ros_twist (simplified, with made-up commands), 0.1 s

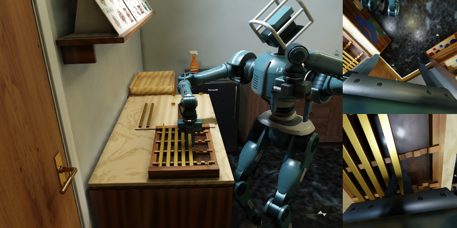R 512 -132 45, 0 0 -100, -77 64 0, 15. L 410 281 300, -1 0 -100, 0 100 0, 110. Base. Camera 1290 758 708, -56 -73 -39, -78 62 -4

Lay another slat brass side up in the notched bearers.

right_twist: {linear: {x: 0.000, y: 0.000, z: 0.000}, angular: {x: 0.00, y: 0.00, z: 0.00}}
right_gripper: {position: 0.030}
left_twist: {linear: {x: 0.000, y: 0.000, z: 0.000}, angular: {x: 0.00, y: 0.00, z: 0.00}}
left_gripper: {position: 0.110}
cmd_vel: {linear: {x: 0.000, y: 0.000}, angular: {z: 0.00}}
